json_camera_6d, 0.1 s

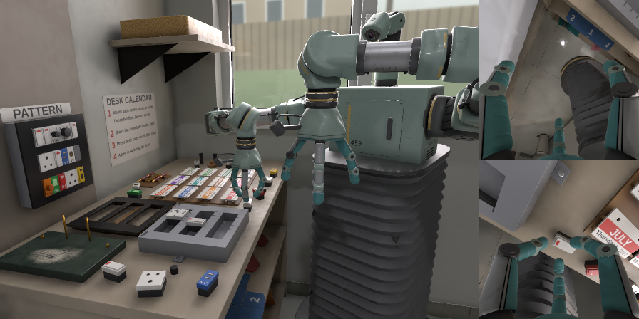R 24 109 962, 3 97 25, 15 -25 96, 40, tips 0 -28 147, 24 14 146, -24 14 147. L 158 46 619, 3 97 24, -71 -15 69, 142, tips 0 82 147, 71 -41 147, -71 -41 147. Base. Camera 398, -3 -97 -24
{"right": {"position": [0.024, 0.109, 0.962], "rotation": [-0.988, -0.009, 0.155, 0.152, -0.247, 0.957], "gripper": 0.040, "thumb": [0.000, -0.028, 0.147], "index": [0.024, 0.014, 0.146], "middle": [-0.024, 0.014, 0.147]}, "left": {"position": [0.158, 0.046, 0.619], "rotation": [-0.702, 0.195, -0.685, -0.711, -0.151, 0.687], "gripper": 0.142, "thumb": [0.000, 0.082, 0.147], "index": [0.071, -0.041, 0.147], "middle": [-0.071, -0.041, 0.147]}, "base": [0.000, 0.000, 0.000]}

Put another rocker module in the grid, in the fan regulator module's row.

{"right": {"position": [0.024, 0.112, 0.963], "rotation": [-0.988, -0.009, 0.154, 0.152, -0.247, 0.957], "gripper": 0.040, "thumb": [0.000, -0.028, 0.147], "index": [0.024, 0.014, 0.146], "middle": [-0.024, 0.014, 0.147]}, "left": {"position": [0.158, 0.046, 0.619], "rotation": [-0.702, 0.195, -0.685, -0.711, -0.152, 0.686], "gripper": 0.142, "thumb": [0.000, 0.082, 0.147], "index": [0.071, -0.041, 0.147], "middle": [-0.071, -0.041, 0.147]}, "base": [0.000, 0.000, 0.001]}
